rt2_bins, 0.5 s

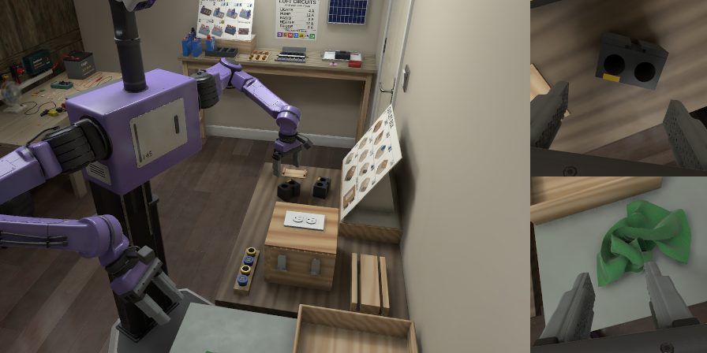R 477 -340 234, 61 20 -77, 30 -95 0, 50. L 278 455 110, 0 0 -100, -23 -97 0, 94. Base. Camera 971 -717 934, -47 70 -54, 83 56 1

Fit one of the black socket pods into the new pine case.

0 129 130 128 128 128 128 118 127 129 128 128 128 128 0 124 128 118
